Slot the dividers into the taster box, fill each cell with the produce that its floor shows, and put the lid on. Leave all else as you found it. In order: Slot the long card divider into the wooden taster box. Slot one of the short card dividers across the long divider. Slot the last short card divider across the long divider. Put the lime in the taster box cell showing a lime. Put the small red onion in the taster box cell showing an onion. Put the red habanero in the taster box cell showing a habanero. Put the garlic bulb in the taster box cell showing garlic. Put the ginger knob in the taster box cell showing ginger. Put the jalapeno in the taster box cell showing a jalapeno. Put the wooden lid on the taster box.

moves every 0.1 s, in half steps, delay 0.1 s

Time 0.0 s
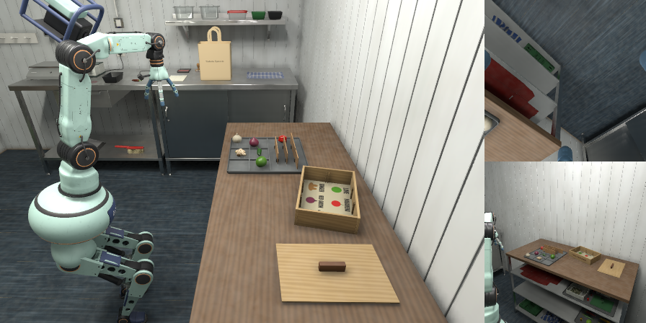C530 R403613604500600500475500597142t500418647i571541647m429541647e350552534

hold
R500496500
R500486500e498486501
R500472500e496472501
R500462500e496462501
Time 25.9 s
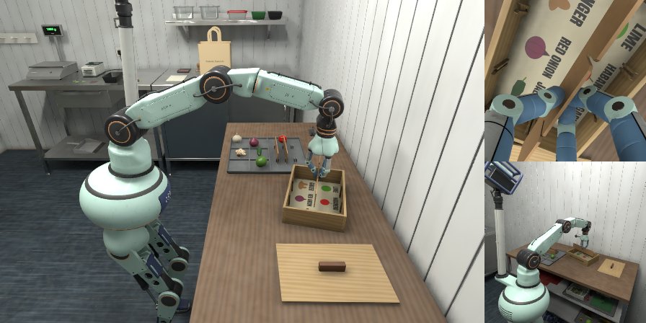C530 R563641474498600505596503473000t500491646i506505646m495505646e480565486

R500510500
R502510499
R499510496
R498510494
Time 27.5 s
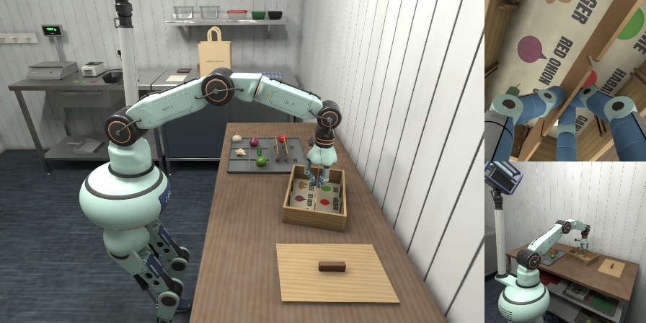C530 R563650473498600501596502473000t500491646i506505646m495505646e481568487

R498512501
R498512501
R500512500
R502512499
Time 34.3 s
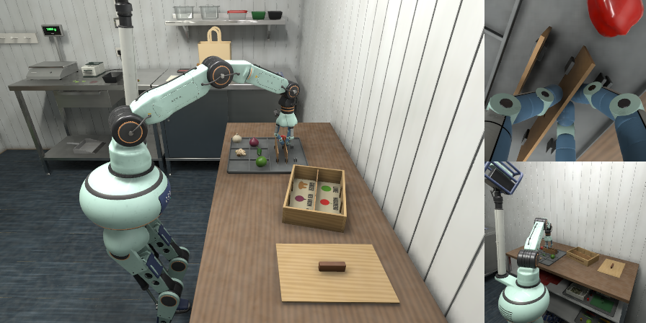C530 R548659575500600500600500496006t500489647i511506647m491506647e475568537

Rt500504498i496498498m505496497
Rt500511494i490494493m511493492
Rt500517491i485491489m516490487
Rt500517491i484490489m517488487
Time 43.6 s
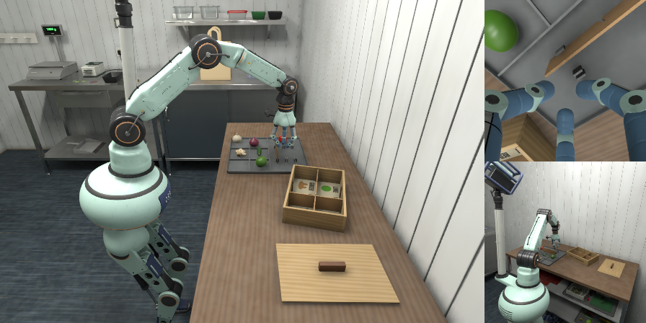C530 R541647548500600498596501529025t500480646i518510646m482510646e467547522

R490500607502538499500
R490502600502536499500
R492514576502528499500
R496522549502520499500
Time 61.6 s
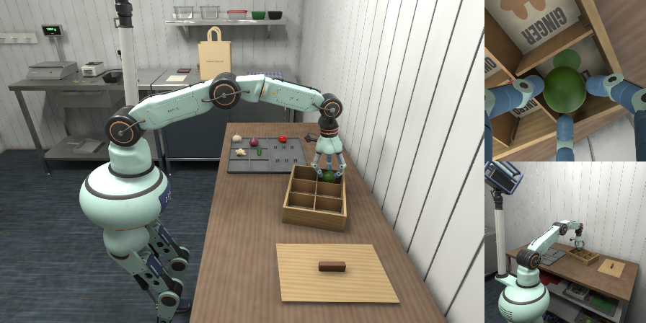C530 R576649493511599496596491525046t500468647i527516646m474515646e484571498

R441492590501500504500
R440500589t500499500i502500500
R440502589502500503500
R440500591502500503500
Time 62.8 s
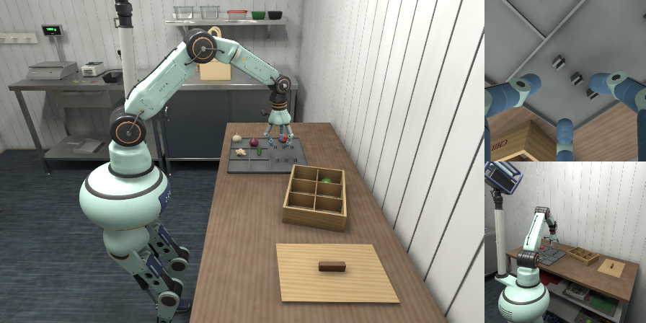C530 R536646551505600498597495524053t500466647i530517647m470517646e462542524

R440500591502500503500
R440500591502500503500
R440500589502500503500
R443506586502500503500
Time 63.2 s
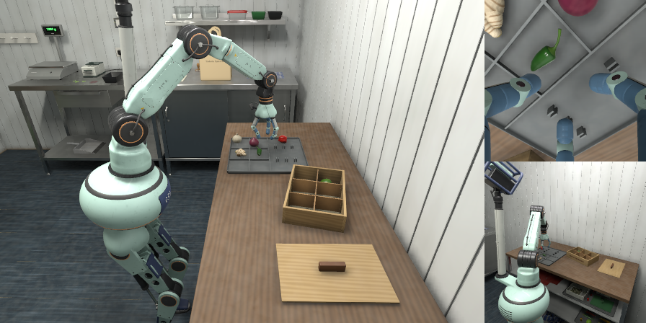C530 R523646571503600498597497524053t500466647i530517647m470517646e457540532

R448512578502500503500
R466528553
R486538522501500502500
R496526505
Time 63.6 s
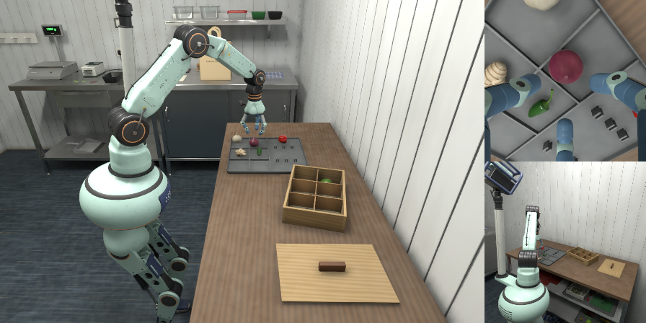C530 R512649587501600499597499524053t500466647i530517647m470517646e454542540

R500510500501500502500
R500500500
hold
hold
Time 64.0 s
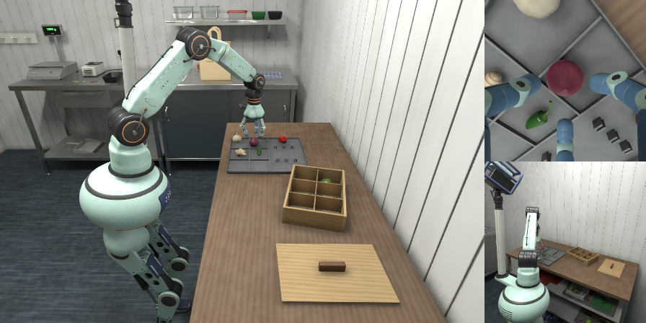C530 R512653587500600499597500523053t500466647i530517647m470517646e455543541

hold
R500522500
R499542498
R500548497
R499540498
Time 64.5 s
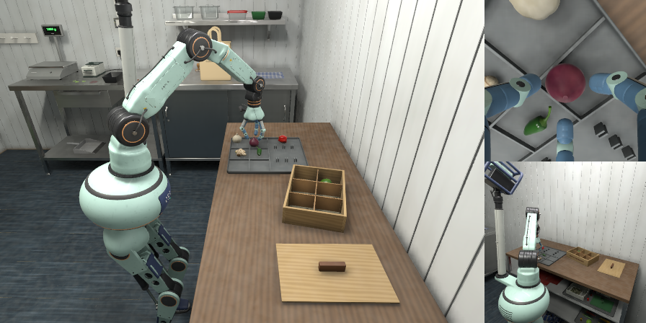C530 R511657587500600499597500523053t500466647i530517647m470517646e456545542

R500524500
hold
R500500500
hold
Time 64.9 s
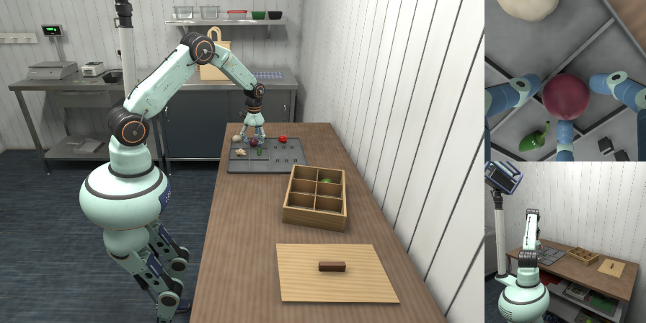C530 R511663587500600499597500523053t500466647i530517647m470517646e458548543

Rt500505500i496498500m504498500
hold
Rt500505500i496498500
Rt500505500i496498500m504498500
Rt500501500i499500500m504498500
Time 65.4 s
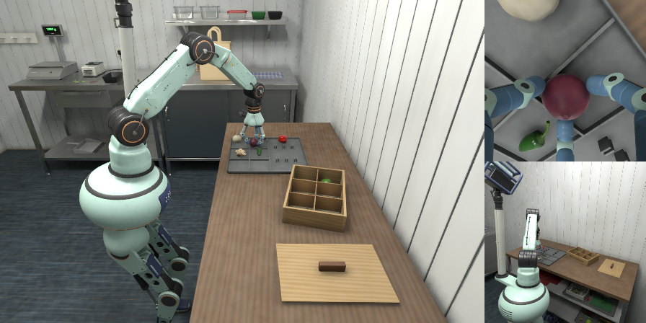C530 R511663587500600499597500523044t500471647i527515647m473515646e458547543

Rt500501500i498499500m501500500
Rt500505498i494496498m505497498
Rt500508497i490494496m508495497
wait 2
R500470500i492495497
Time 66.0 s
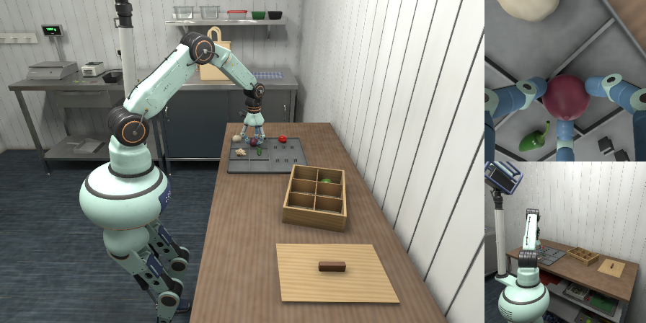C530 R511663587500600499597500523042t500472646i526515646m474515646e458547543

R500438497
R505418482498498501500
R512418462
R523444432501496502500
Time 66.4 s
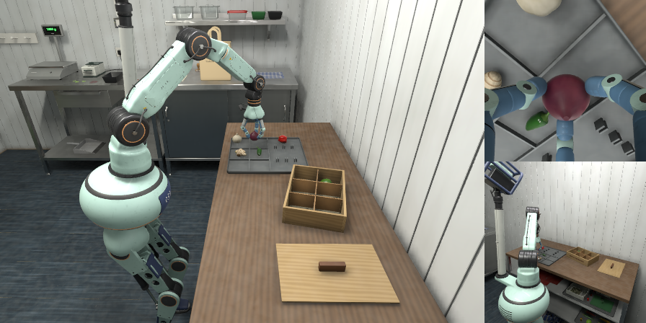C530 R512652586500600499597500524042t500472646i525515646m474514646e455542540

R529476406501494502500
R534494395500492500500
R534500395497492500500
R534500395498492501500
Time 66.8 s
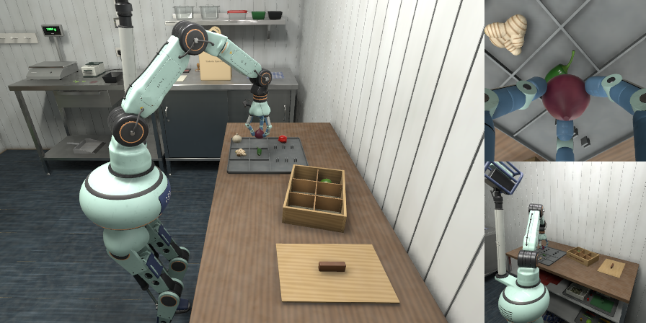C530 R518644567500600500596500528042t500472646i525515646m474515646e454537529

R536500394500492500500
R536500394499494498500
R534500395497494500500
R534500395498492501500
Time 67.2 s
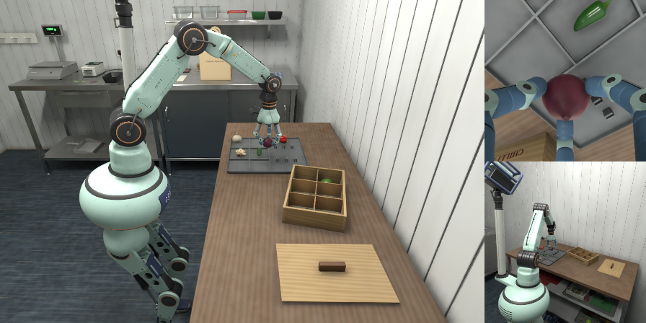C530 R526644545500600500594500534042t500472646i525515646m474515646e456535519

R534502395500492500500
R536502394499492498500
R534500395497492500500
R532500397498494501500
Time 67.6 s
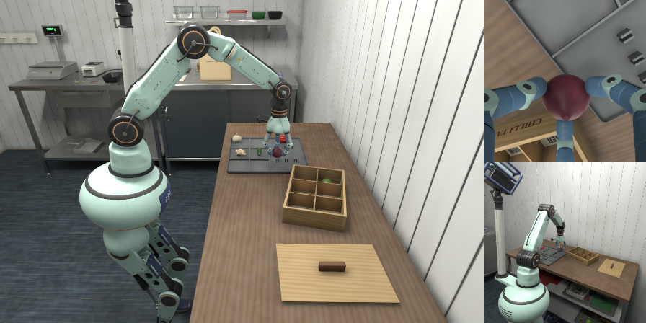C530 R532645525500600500592500538042t500472646i525515646m474514646e460537510

R532500397500494500500
R536500394499492498500
R534500395499492498500
R534500398499494498500t500506498i493494497m509496497
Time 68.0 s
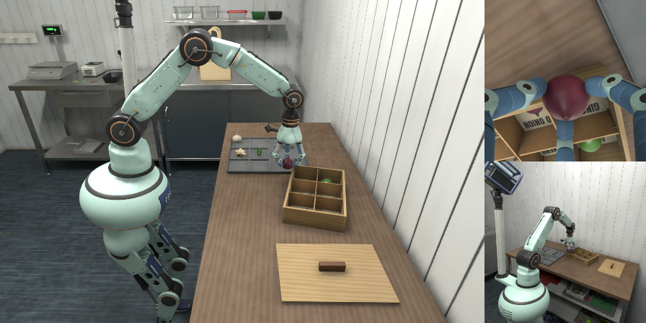C530 R540645502500600500590500543042t500472646i525515646m474514646e464541500

R531500405498494501500
R525502421498494501500
R519500443
R509500471
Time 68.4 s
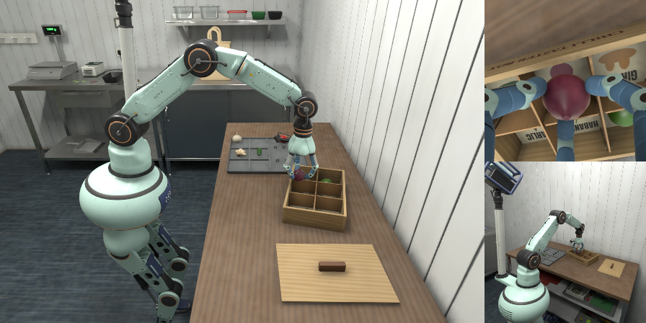C530 R548645479499600499587501548042t500472646i526514646m475515646e469547491

hold
hold
hold
R503522500499500498500
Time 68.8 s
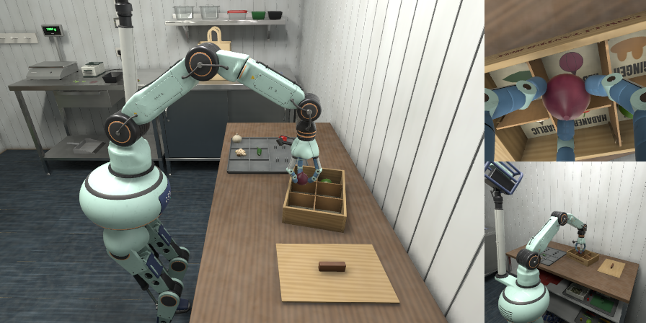C530 R549645475499600499587501549042t500472646i526514646m475515646e470549490

R503546500
R501552502
R500542500
R500530500i491495497m507495497
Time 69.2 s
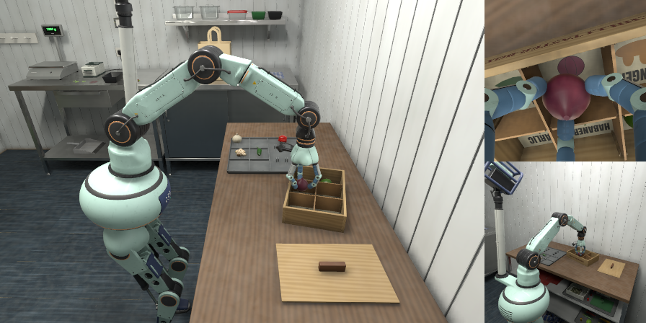C530 R549651475500600499587501549042t500472646i526514646m475515646e472552489

R500524500
hold
R500504500
hold
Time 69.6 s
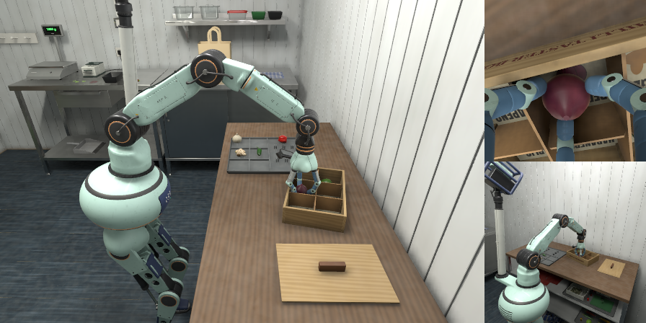C530 R549658475500600499587501549042t500472646i526515646m475515646e474554489

hold
R500498500t500505499i493496498m505497498
R500492500t500502499i498499499m502499499
R501468504t500499500i501500500m499500500
R500444514502500499500t500497500i503502500m497502500
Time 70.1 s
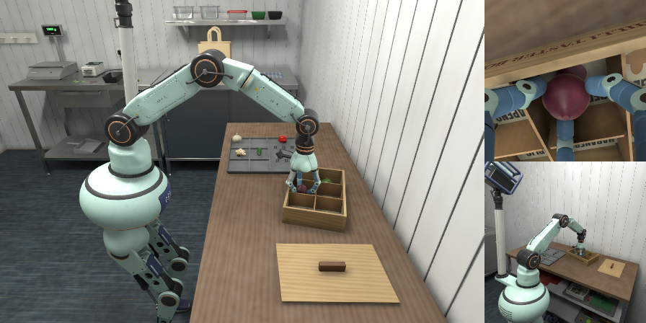C530 R549657475500600499587501549043t500471647i526515646m474515646e474554489

R498446550502506499500t500496500i503502500m497502500
R498462584502512499500
R499480603502516499500t500497500
R498494609503516500500
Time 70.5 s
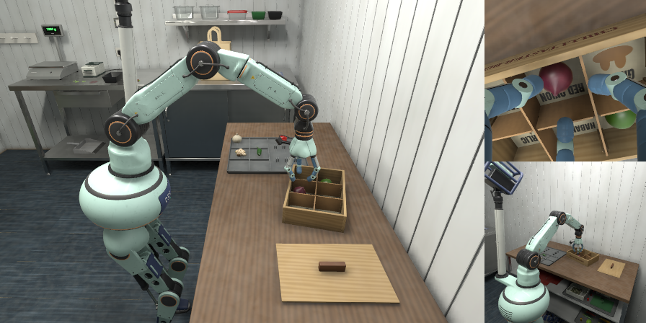C530 R549647485501600499589499545050t500467647i529517647m472517646e470548494

R498500612503516500500m499500500
R499500610503516498500
R499500610503516498500
R498500609503516498500
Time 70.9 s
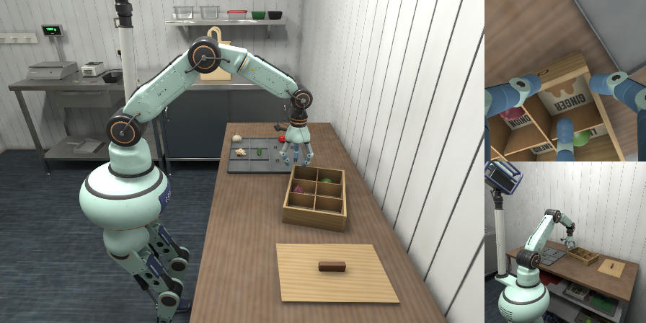C530 R549646506501600500594499535052t500466647i530517647m471517646e469546505

R499502610502516499500
R498500609502516499500
R498500609503514498500
R498500612503516498500
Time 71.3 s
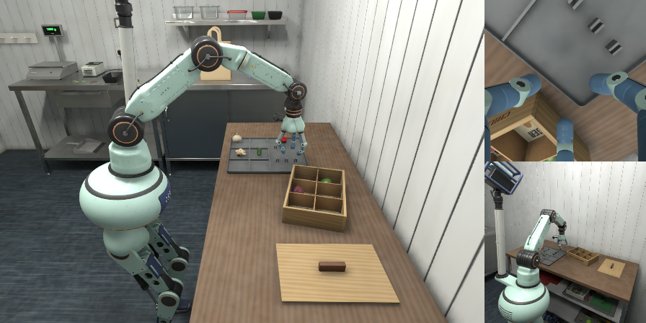C530 R548646533503600501598497522052t500466647i530517647m470517646e469547515

R499500610503516498500
R499500610503516498500
R498502609503516498500
R498500612503516498500
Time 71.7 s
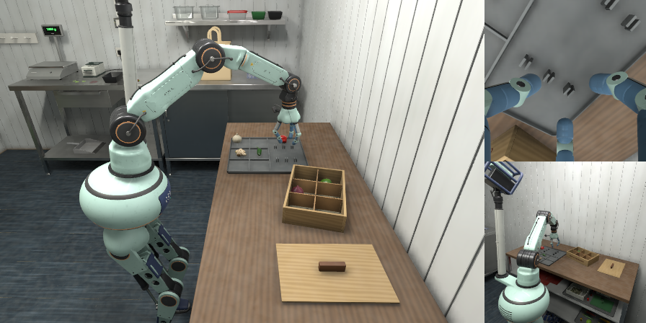C530 R548646557505600502599495510052t500466647i530517647m470517646e469552526

R498500612502514499500
R498502609502514499500
R499508606503516498500
R499514596503514498500
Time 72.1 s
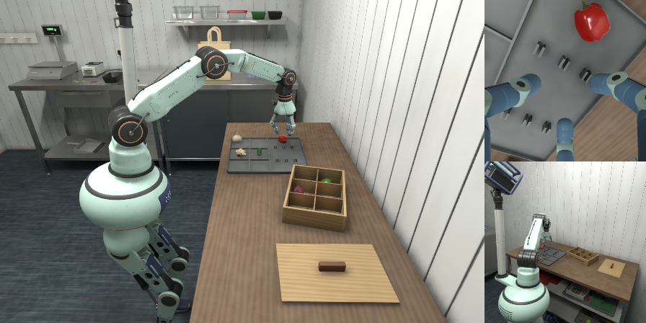C530 R547646578506600503600494500052t500466647i530517647m470517646e470561539

R499530562503512498500
R500542524502508499500
R501528504
hold
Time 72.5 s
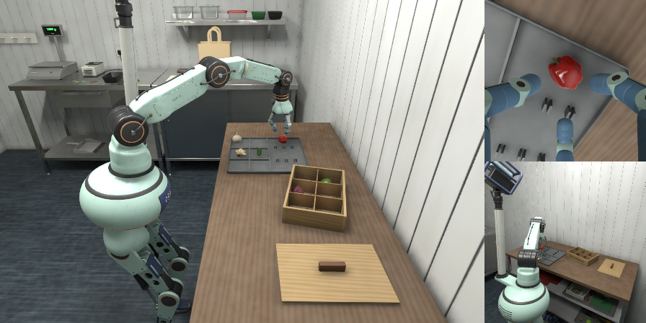C530 R547652595507600503599493489052t500466647i530517647m470517646e471570546

hold
hold
R503522500
R504542502
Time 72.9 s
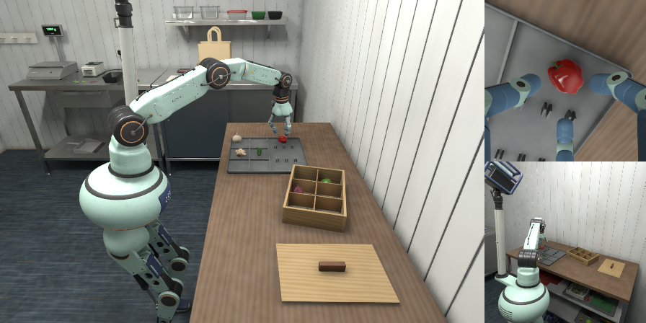C530 R547653596508600504599493489052t500466647i530517647m470517646e472571547

R503548505
R503540505
R501524502
R500508500
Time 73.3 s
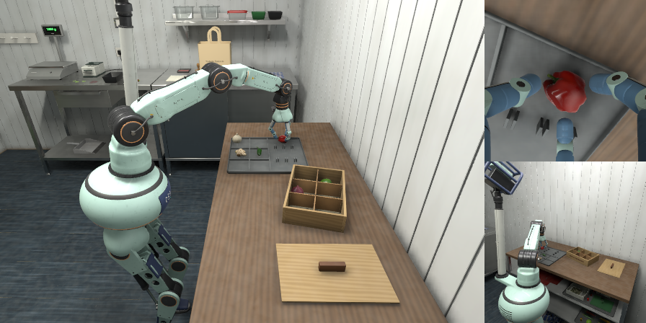C530 R548662596507600504599493489052t500466647i530517647m470517646e473576548

hold
hold
Rt500505500i496498500m504498500
hold
Rt500505500i496498500
